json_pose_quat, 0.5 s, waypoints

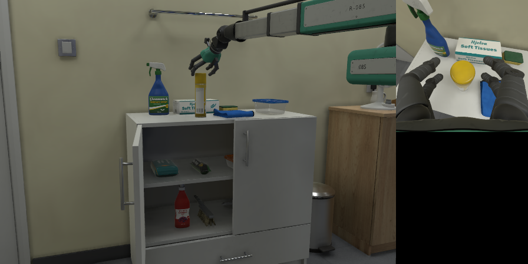R 288 -937 1076, 20 -76 -61, -97 -25 0, 81, tips 19 -49 147, 18 48 147, -18 48 146, -18 -49 146. Camera 812 631 1048, -31 -94 -16, -95 31 0
{"arm": {"position": [0.288, -0.937, 1.076], "rotation": [0.269, 0.709, -0.552, 0.347], "gripper": 0.081, "thumb": [0.019, -0.049, 0.147], "index": [0.018, 0.048, 0.147], "middle": [-0.018, 0.048, 0.146], "ring": [-0.018, -0.049, 0.146]}}

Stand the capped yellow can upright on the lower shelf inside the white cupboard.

{"arm": {"position": [0.285, -0.928, 1.175], "rotation": [0.386, 0.614, -0.478, 0.496], "index": [0.018, 0.049, 0.147], "middle": [-0.018, 0.049, 0.146]}}
